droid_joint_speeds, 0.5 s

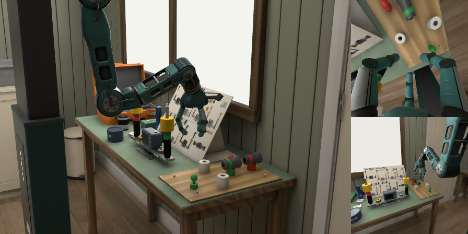R joints 15 0 118 27 -87 138, 418 -44 175, 3 -4 -100, -84 -54 0, 53, tips 0 -35 153, 30 18 153, -30 17 153. Torso joints 767. Base. Camera -346 -1297 635, 46 85 -27, 88 -48 0

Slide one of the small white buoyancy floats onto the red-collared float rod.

[0.46, 0.28, -0.82, 0.19, 0.30, -0.45, 0.64, 0.000, 0.000, 0.000, 0.000, 0.000, 0.000, 0.000, 0.000, 0.000, 0.000, 0.000, 0.000, 0.000]
